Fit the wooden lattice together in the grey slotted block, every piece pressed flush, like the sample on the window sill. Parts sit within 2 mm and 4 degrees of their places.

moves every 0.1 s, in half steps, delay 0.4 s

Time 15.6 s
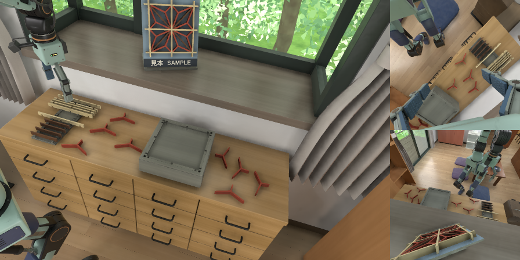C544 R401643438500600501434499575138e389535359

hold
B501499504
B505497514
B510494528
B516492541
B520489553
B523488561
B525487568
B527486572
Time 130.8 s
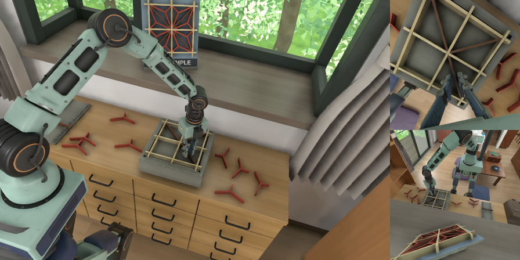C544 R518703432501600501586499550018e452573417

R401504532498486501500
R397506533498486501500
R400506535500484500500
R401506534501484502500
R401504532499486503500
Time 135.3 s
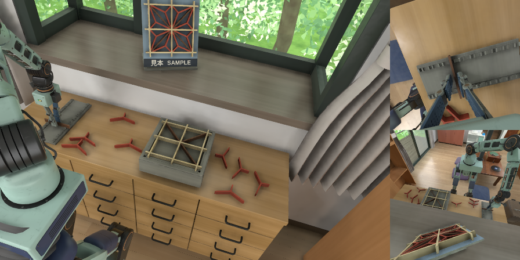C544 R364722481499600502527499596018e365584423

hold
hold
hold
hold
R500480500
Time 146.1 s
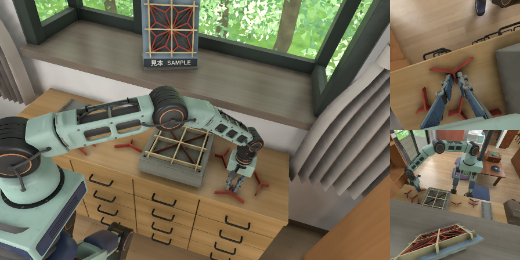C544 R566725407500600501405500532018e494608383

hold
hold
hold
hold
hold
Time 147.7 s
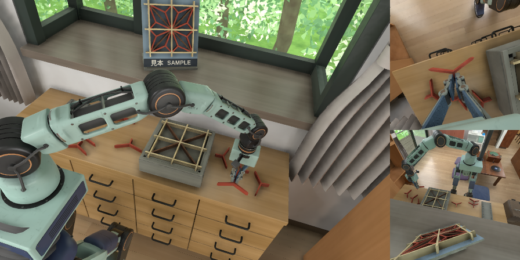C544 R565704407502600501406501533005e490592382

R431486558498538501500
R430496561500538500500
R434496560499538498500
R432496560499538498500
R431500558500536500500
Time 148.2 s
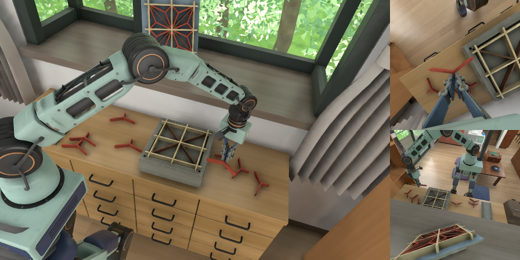C544 R549690420502600500420502559005e477575391

R441520550500532500500
R456540540500526500500
R475544523500516500500
R492534507
R500518500
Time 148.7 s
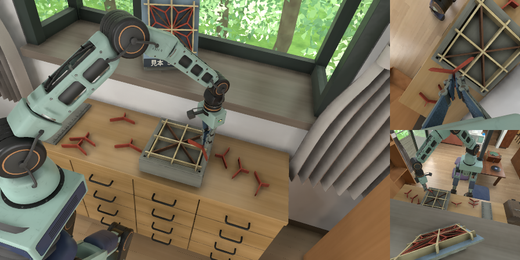C544 R531691435504600499444503583005e466569401

hold
hold
hold
hold
R501500502
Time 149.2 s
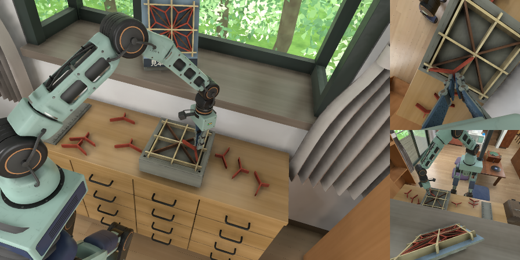C544 R528698438504600499450503587005e466572405

R502504504
R499506503
R499506503499500498500
R500506500
R500508500499500498500
R500508500501500497500
R497504503501498497500
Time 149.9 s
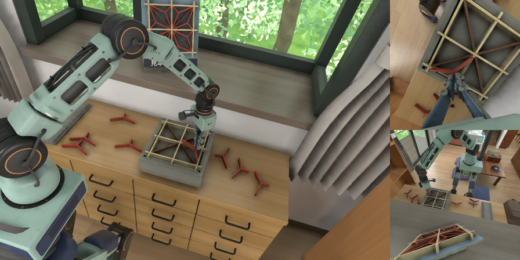C544 R528699438504600499450503587005e465573406

R495500504504498498500
R496500502506498500500
R499502498506500500500
R500502496504502500500
R501502497501502502500
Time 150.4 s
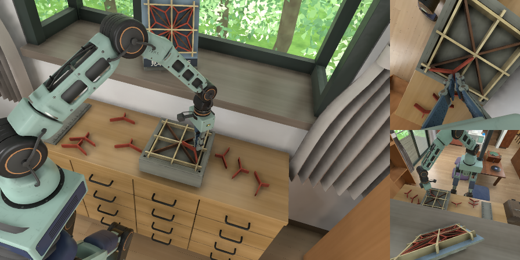C544 R527701439506600500449503586005e465573406

R502504499496500506500
R503506501495500509500
R503508501497500508500
R503508501498502505500
R502510499
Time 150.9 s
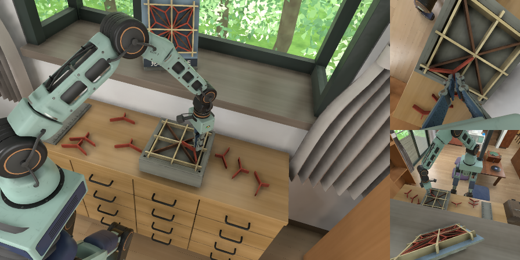C544 R527701438504600502450500586005e467573404

R503506501
hold
hold
R498500501500500500510
R498500501500500500508
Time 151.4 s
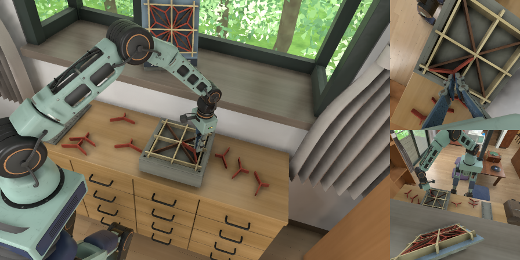C544 R528703438500600500450500587005e469577405

hold
R500502500
hold
hold
R500494500
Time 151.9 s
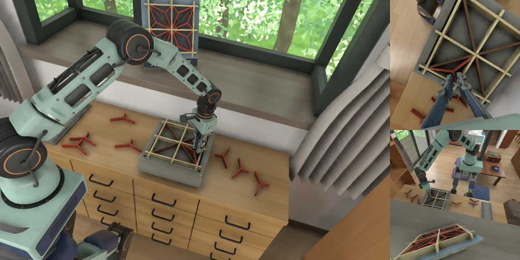C544 R528703439500600500450500587014e469577405

R497488497
R483490490
R471498482499498498500
R477506486
R491512495500500500500
R500512500
R502506499
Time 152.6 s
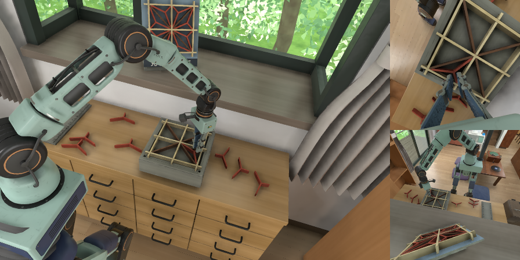C544 R525702437500600500450500587014e466573404

R502506499
hold
hold
R498484501500500500504
R491466504500496500500
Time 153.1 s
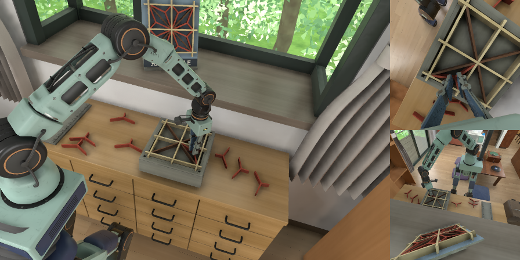C544 R523703436500600500450500586014e467573404

R463458515500486500500
R432468528500476500500
R412482538500468500500
R406496539498464501500
R400502541498462501500
R400504541500464500500
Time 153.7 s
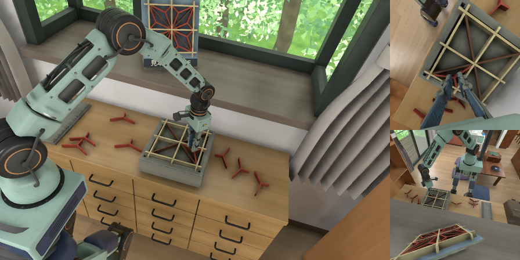C544 R520697437500600500446500584018e463568403

R400504541501464502500
R401504538499464503500
R400502541498462501500
R400504541500462500500
R404512539501464502500
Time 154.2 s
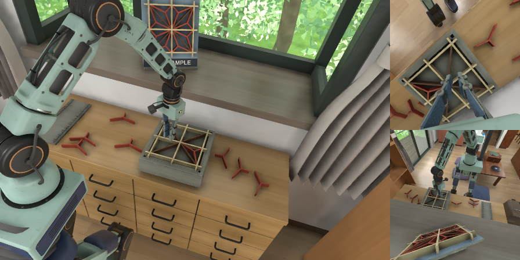C544 R493696448501600500421501562018e450560406

R407524536501466502500
R424544531500472500500
R443562523500480500500
R467574515501488502500
R485574506501494502500
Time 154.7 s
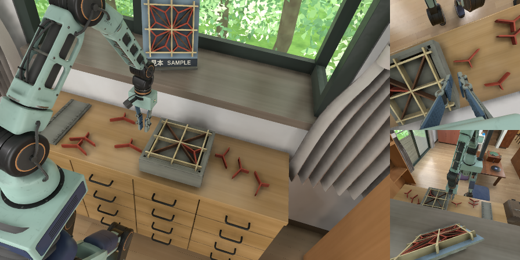C544 R466697458500600500405500531018e439558410

R494560502
R499538503
R500516500
hold
hold
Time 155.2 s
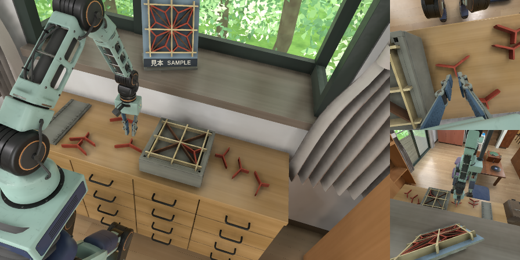C544 R452715463500600499401500514018e437570423

hold
hold
R501512497
R501522497502500499500
R499526498
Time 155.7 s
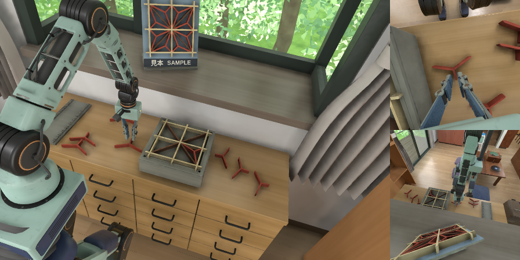C544 R452719463500600500401500514018e438571423

R499524498
R500516500
R500510500
hold
R500502500
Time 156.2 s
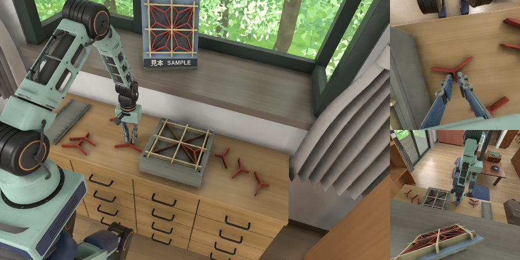C544 R452724463500600501401500514018e439574425

R500500500500500500482
hold
hold
hold
hold
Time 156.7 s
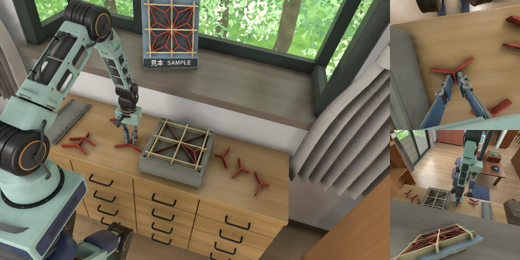C544 R452725463500600501401500514017e439576426

hold
hold
hold
R500480500
R500458500
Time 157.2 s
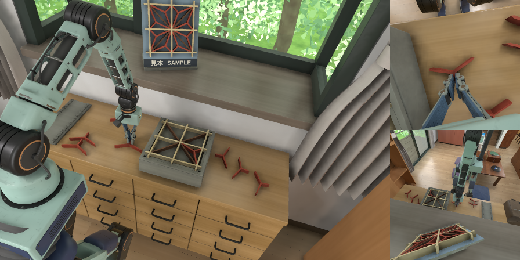C544 R452725463500600501401500514005e439576426

R499434498
R499416498
R499402498
R501400497500498500500
R510402494498494501500
R523408488498488501500
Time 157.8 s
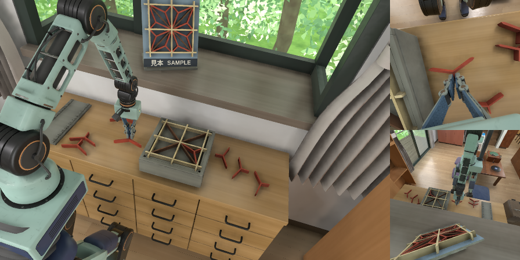C544 R452712463501600501401500514005e436566420

R543432483500478500500
R559458476500468500500
R567484475500464500500
R566502475500466500500
R565512473499466498500
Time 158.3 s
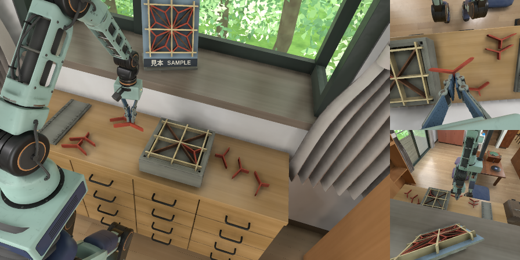C544 R457687460501600502400501505005e434551405

R565514473501464497500
R565516473501464497500
R564520476501466497500
R553536481502474499500
R540550486502480499500
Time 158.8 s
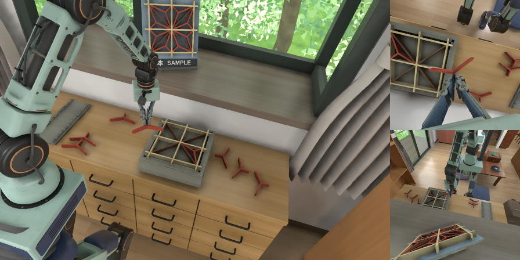C544 R475687454501600502404501471005e446552399

R523548493499488498500
R508532499
R500514500
R500504500
hold
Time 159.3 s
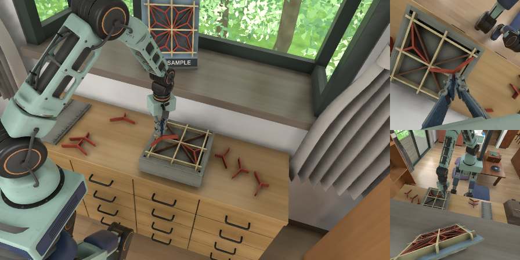C544 R488697449501600503413502450005e457559399

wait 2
R498500501
R499500503501500502500
R499502503
R498504501502500499500
R498506501504500498500
R500508500
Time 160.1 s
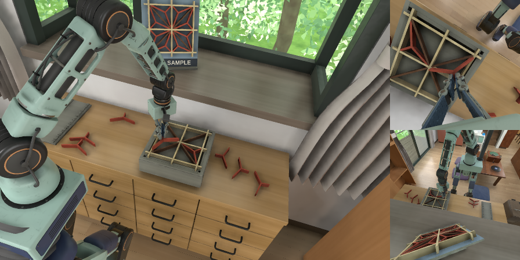C544 R488699449502600503413503450005e457560400

R499508498501500502500
R496504495501498502500
R496502495502498504500
R499502498502498506500
R502502499501500508500
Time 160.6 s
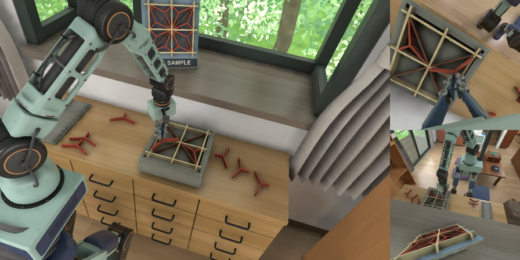C544 R488700449502600505413504450005e458561400

R504500500
R504502500498502501500
R501504502494502496500
R499506503491500495500
R500508504491500495500
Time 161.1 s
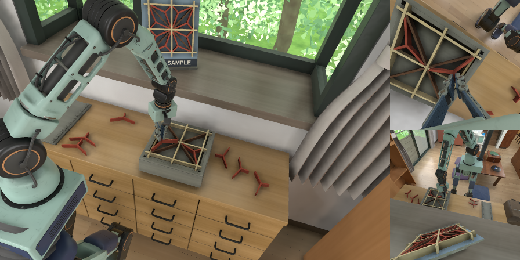C544 R487701449497600506414500450005e461562398

R499508503494500496500
R498508501
R500506500
hold
hold
